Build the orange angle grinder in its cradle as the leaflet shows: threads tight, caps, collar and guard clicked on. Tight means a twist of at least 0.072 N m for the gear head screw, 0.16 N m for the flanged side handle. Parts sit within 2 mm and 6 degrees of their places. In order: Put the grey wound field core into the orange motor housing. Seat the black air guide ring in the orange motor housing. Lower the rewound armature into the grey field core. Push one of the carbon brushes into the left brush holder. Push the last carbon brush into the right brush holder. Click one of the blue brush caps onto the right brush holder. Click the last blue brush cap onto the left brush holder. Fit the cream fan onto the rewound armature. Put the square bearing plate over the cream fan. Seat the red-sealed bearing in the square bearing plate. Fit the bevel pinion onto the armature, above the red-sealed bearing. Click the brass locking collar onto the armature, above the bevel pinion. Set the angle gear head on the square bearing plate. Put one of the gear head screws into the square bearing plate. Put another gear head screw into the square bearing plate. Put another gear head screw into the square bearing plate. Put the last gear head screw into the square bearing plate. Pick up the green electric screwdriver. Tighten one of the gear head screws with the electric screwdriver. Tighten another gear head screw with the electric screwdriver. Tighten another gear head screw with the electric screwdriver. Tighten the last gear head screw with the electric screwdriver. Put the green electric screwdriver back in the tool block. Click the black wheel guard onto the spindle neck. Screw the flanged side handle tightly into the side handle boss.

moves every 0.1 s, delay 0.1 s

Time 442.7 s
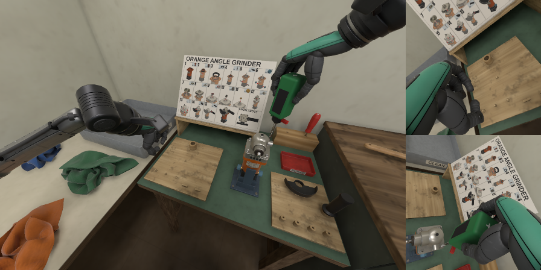C540 R548534331500600503449497586036t515522624i521572625m504573625r488568622l473569609e613535263 L461577326501600501474501403007t518469606i518437608m506456574r490460566l479461559e383556264 E500531

hold
hold
hold
hold
hold
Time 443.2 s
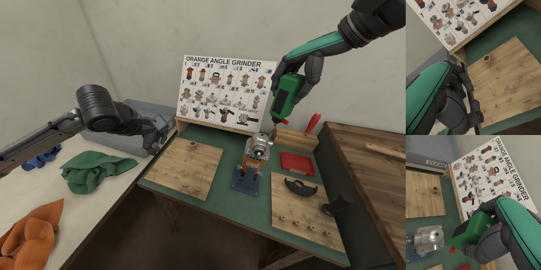C540 R548534331500600503449498586036t515522624i521572625m504573625r488568622l473569609e613534263 L461577326501600501474501403007t518469606i518437608m506456574r490460566l479461559e383556264 E500531

hold
hold
hold
hold
hold
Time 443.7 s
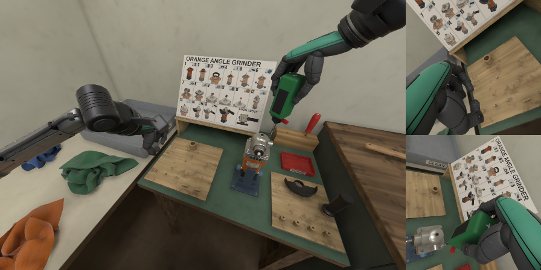C540 R548534331500600503449497586036t515522624i521572625m504573625r488568622l473569609e613535263 L461577326501600501474501403007t518469606i518437608m506456574r490460566l479461559e383556264 E500531

hold
hold
hold
hold
hold
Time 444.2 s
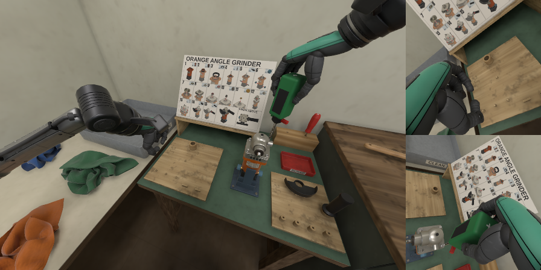C540 R548534331500600503449498586036t515522624i521572625m504573625r488568622l473569609e613535263 L461577326501600501474501403007t518469606i518437608m506456574r490460566l479461559e383556264 E500531

hold
hold
hold
hold
hold
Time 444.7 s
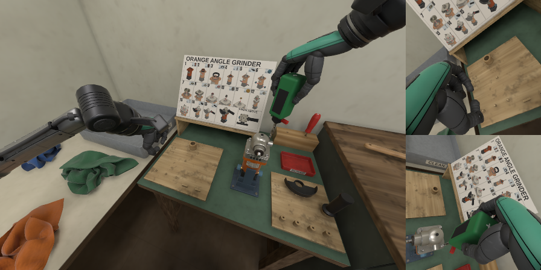C540 R548534331500600503449498586036t515522624i521572625m504573625r488568622l473569609e613535263 L461577326501600501474501403007t518469606i518437608m506456574r490460566l479461559e383556264 E500531

hold
hold
hold
hold
hold
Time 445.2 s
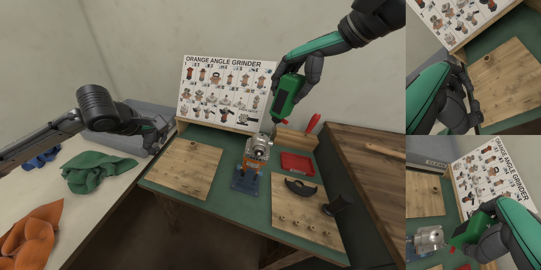C540 R548534331500600503449498586036t515522624i521572625m504573625r488568622l473569609e613535263 L461577326501600501474501403007t518469606i518437608m506456574r490460566l479461559e383556264 E500531

hold
hold
hold
hold
hold
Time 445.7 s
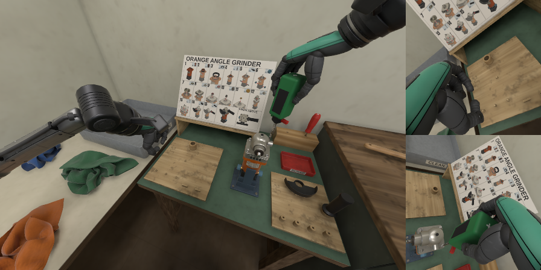C540 R548534331500600503449498586036t515522624i521572625m504573625r488568622l473569609e613535263 L461577326501600501474501403007t518469606i518437608m506456574r490460566l479461559e383556264 E500531

hold
hold
hold
hold
hold
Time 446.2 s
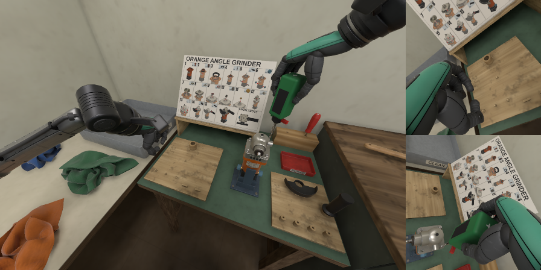C540 R548534331500600503449498586036t515522624i521572625m504573625r488568622l473569609e613535263 L461577326501600501474501403007t518469606i518437608m506456574r490460566l479461559e383556264 E500531

hold
hold
hold
hold
hold
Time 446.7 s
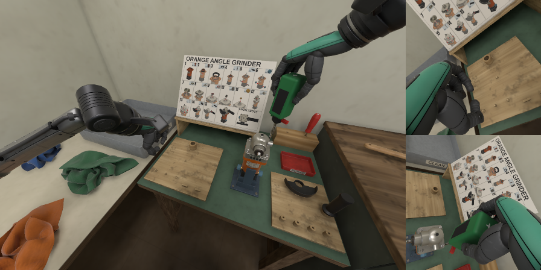C540 R548534331500600503449498586036t515522624i521572625m504573625r488568622l473569609e613535263 L461577326501600501474501403007t518469606i518437608m506456574r490460566l479461559e383556264 E500531

hold
hold
hold
hold
hold
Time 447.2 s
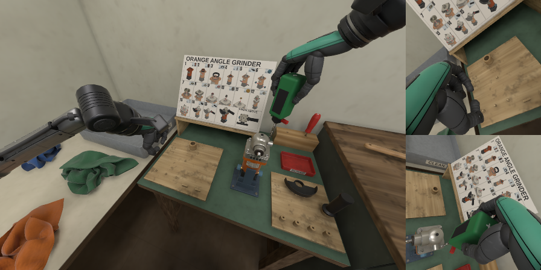C540 R548534331500600503449498586036t515522624i521572625m504573625r488568622l473569609e613535263 L461577326501600501474501403007t518469606i518437608m506456574r490460566l479461559e383556264 E500531

hold
hold
R501503501
R500501500
R500500499
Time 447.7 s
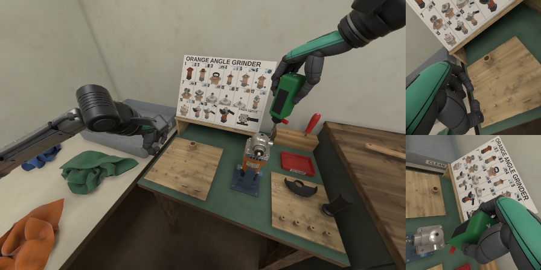C540 R548534331500600502449498586036t515522624i521572625m504573625r488568622l473569609e613534263 L461577326501600501474501403007t518469606i518437608m506456574r490460566l479461559e383556264 E500531

R500500498m500489497
R500498498
hold
hold
hold
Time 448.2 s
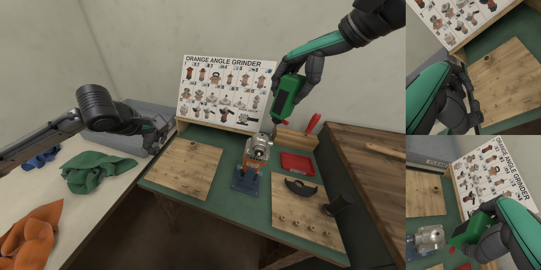C540 R548534331500600502449498586036t515522624i521572625m504573626r488568622l473569609e613534263 L461577326501600501474501403007t518469606i518437608m506456574r490460566l479461559e383556263 E500531

hold
R500501499
R500504499
R500505499
R500506500
hold
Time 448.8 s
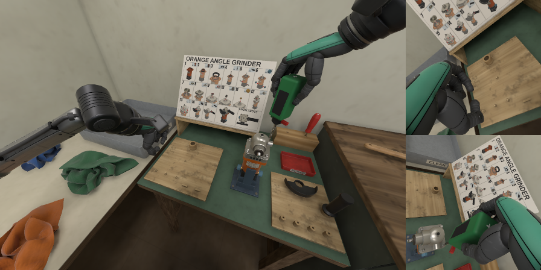C540 R548535331500600502449498586036t515522624i521572625m504573625r488568622l473569609e613535262 L461577326501600501474501403007t518469606i518437608m506456574r490460566l479461559e383556264 E500531

R500505500499501500500
hold
hold
R500504500
hold
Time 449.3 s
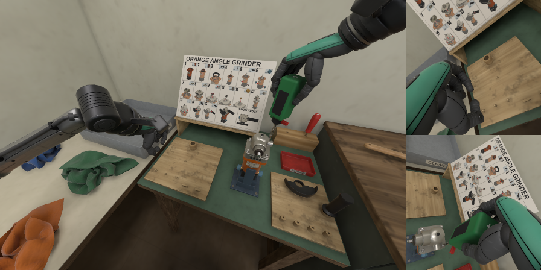C540 R548535331499600503449497586036t514522624i521572625m504573625r488568622l473569609e613535262 L461577326501600501474501403007t518469606i518437608m506456574r490460566l479461559e383556264 E500531

R501499500500500500500
Rt509535488i499481495m500487496r501494498
Rt513535488
R500500500
Rt505536487i499480494r501499500
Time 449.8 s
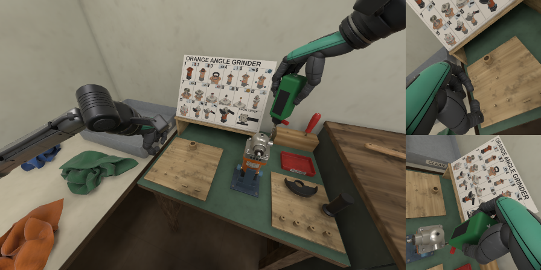C540 R548534331499600503449497586036t515521624i521572625m504573625r488565621l473569609e613535262 L461577326501600501474501403007t518469606i518437608m506456574r490460566l479461559e383556263 E500531

hold
R500502500m500489497r500501500
R500503500t502535487i500479494r500502500
R500503500
R500504500r501500500
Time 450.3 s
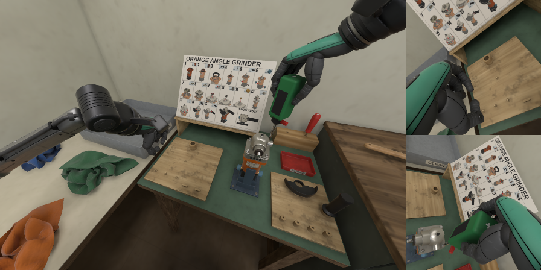C540 R548535331499600503449497586036t516522624i521573625m504573625r487566621l473569609e613535262 L461577326501600501474501403007t518469606i518437608m506456574r490460566l479461559e383556264 E500531

Rr501498499
R500504500499501500500
hold
hold
R500499500500500500500
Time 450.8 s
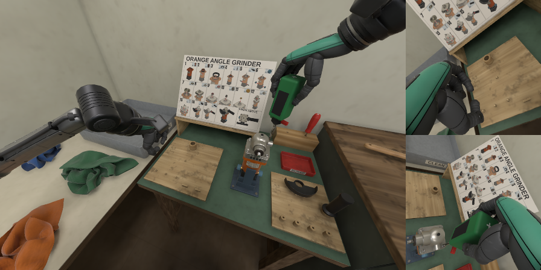C540 R548535331499600503450497586036t513522624i522573625m504574625r488566621l473569609e613535262 L461577326501600501474501403007t518469606i518437608m506456574r490460566l479461559e383556264 E500531

hold
hold
hold
Rt506534488m500487496r501498500
R501499500500499500500
R501499500500497500500
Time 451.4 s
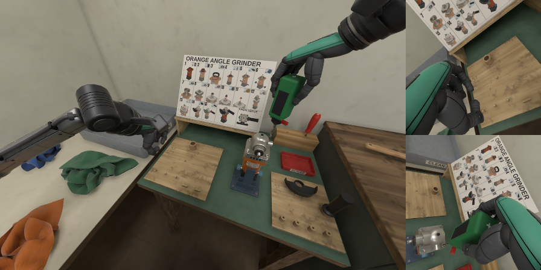C540 R548535331499600503449497586036t514522624i522573625m504574626r488567621l473569609e613535262 L461577326501600501474501403007t518469606i518437608m506456574r490460566l479461559e383556263 E500531

R500500500500497500500
hold
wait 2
R500501500
R500503500
hold
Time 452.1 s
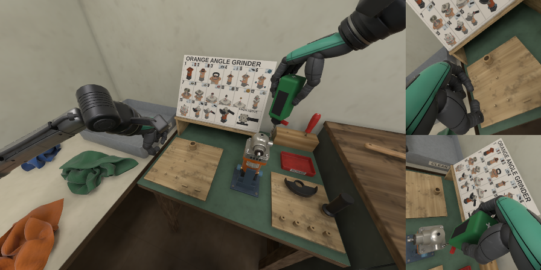C540 R548535331499600503446497584036t515522624i522573625m504573625r488566621l473569609e613535262 L461577326501600501474501403007t518469606i518437608m506456574r490460566l479461559e383556263 E500531

R500504500
hold
Rt507535488i498479494m500487496
R501499501500500500500
R501499501t515535488m499485496r500496499
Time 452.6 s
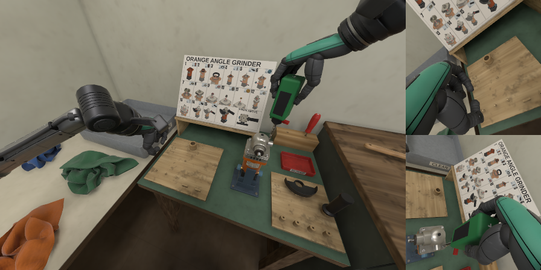C540 R547535331499600503445497584036t508522623i521571625m505575625r488568622l473569609e613535262 L461577326501600501474501403007t518469606i518437608m506456574r490460566l479461559e383556264 E500531

hold
Rt516536487i499481495
hold
Rt510536487i499480494m500488496r501500500
hold
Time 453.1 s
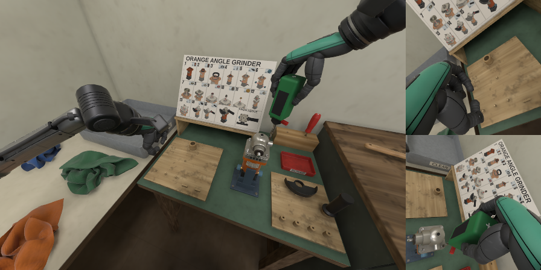C540 R548535331499600503445497584036t517522624i521572625m504573625r488565621l473569609e613535262 L461577326501600501474501403007t518469606i518437608m506456574r490460566l479461559e383556263 E500531

R500500499500500500500m500488496r500502500
R500500499500493500500
R500500500500485500500
R500500500500488500500t505535488i500478494r501500500
R500499500501495500500
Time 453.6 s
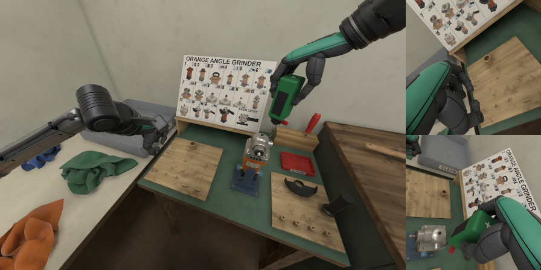C540 R548535331499600503434497575036t519523624i520573625m503573625r488565621l473569609e613536263 L461577326501600501474501403007t518469606i518437608m506456574r490460566l479461559e383556263 E500531

Rt503534488i500477493
hold
R500500500500501500500
hold
R500499500500500500500
R500499500500497500500
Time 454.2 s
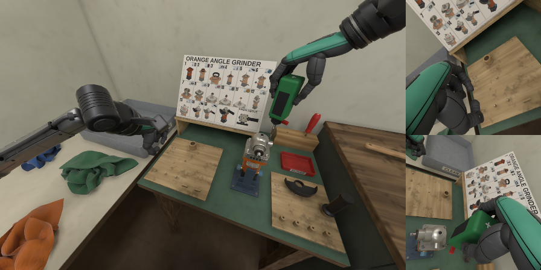C540 R548535331499600503432497574036t517522624i521573625m503573625r488565621l473569609e613536263 L461577326501600501474501403007t518469606i518437608m506456574r490460566l479461559e383556263 E500531

R500500500500495500500
Rt503534488r500501500
hold
R500499500501500500500
Rt501534488
R500498500
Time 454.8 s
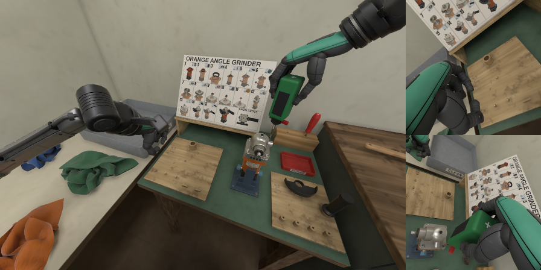C540 R548535331499600503429497570036t518522624i521573625m503573625r488565621l473569609e612536263 L461577326501600501474501403007t518469606i518437608m506456574r490460566l479461559e383556263 E500531

R500491500
R499482500
R496472501500502501500
R492469503499503501500
R482475509498504502500
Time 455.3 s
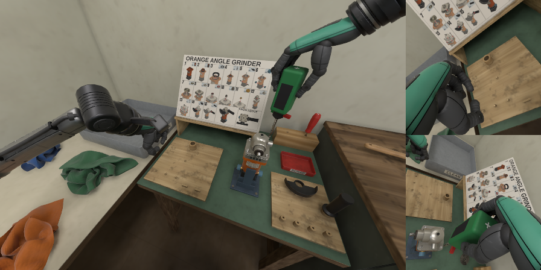C540 R547526331498600502430497571036t517522624i521573625m503573625r488565621l473569609e608533268 L461577326501600501474501403007t518469606i518437608m506456574r490460566l479461559e383556263 E500531

R473487514498504502500
R475506514499504502500t501534488m501487496
R483521509499504502500e498506502
R492524504
R498517500
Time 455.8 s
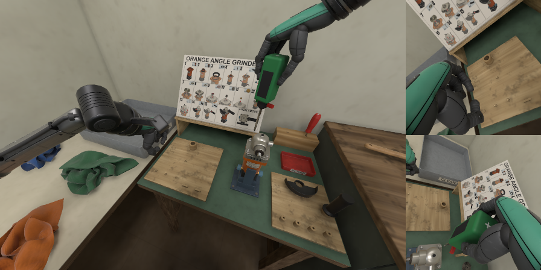C540 R536527337495600499435497576036t516522624i521573625m504573625r488565621l473569609e603532274 L461577326501600501474501403007t518469606i518437608m506456574r490460566l479461559e383556263 E500531

R500509499
R499502500
hold
hold
R501499499
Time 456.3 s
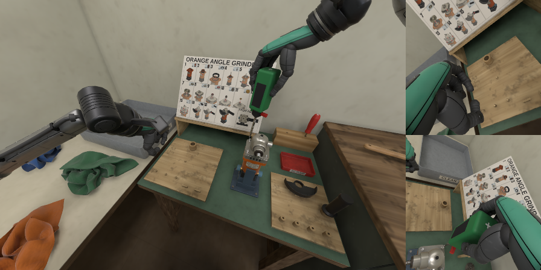C540 R535532337495600500435497576036t516522624i521573625m504573625r488565621l473569609e604535273 L461577326501600501474501403007t518469606i518437608m506456574r490460566l479461559e383557263 E500531

R501501498
R501503498
R500504498
R499504499
R499504499500501500500
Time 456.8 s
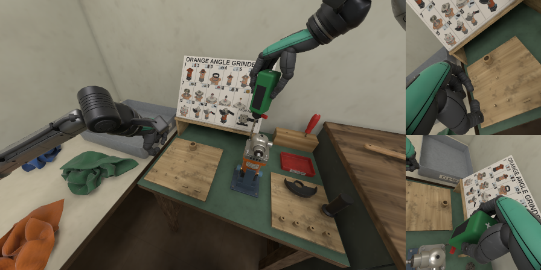C540 R536534337495600500435497576036t515522624i521573625m504573625r488565621l473569609e605536273 L461577326501600501474501403007t518469606i518437608m506456574r490460566l479461559e383556263 E500531

R500505499
R500506500
R500505501
hold
hold
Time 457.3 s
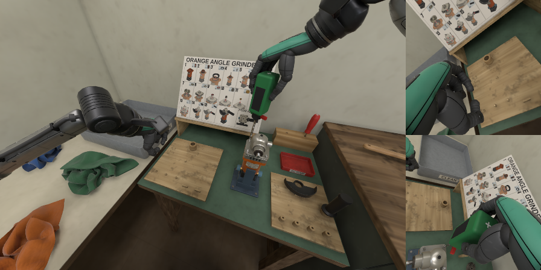C540 R535534337494600500436496577036t515522624i521573625m504573625r488565621l473569609e605536273 L461577326501600501474501403007t518469606i518437608m506456574r490460566l479461559e383557264 E500531

hold
hold
hold
hold
hold
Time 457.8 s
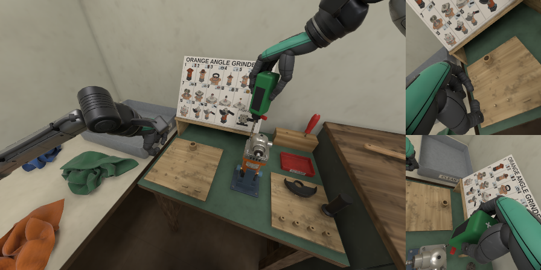C540 R535534337494600500436496577036t515522624i521573625m504573625r488565621l473569609e605536273 L461577326501600501474501403007t518469606i518437608m506456574r490460566l479461559e383557264 E500531

R500504500499501500500
hold
hold
hold
R501504501
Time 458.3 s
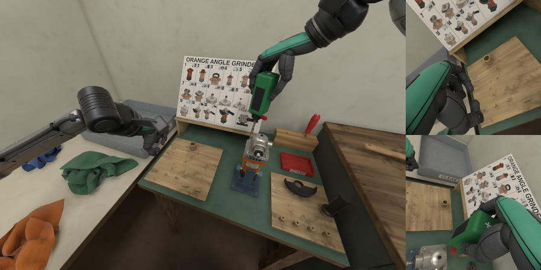C540 R535534337494600500437497577036t515522624i521573625m504573625r488565621l473569609e605536273 L461577326501600501474501403007t518469606i518437608m506456574r490460566l479461559e383557264 E500531

hold
hold
R500505500t501534488m500486495r501500501
hold
hold
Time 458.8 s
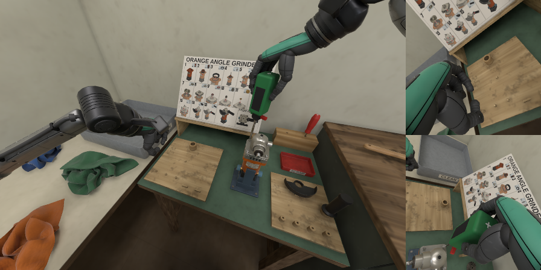C540 R535535337494600500437496577036t515522624i521573625m504573625r488565621l473569609e605536273 L461577326501600501474501403007t518469606i518437608m506456574r490460566l479461559e383557264 E500531

R501504501500501499500r501503501
hold
R500505500
R500505500499500500500t504534488r501501500
hold
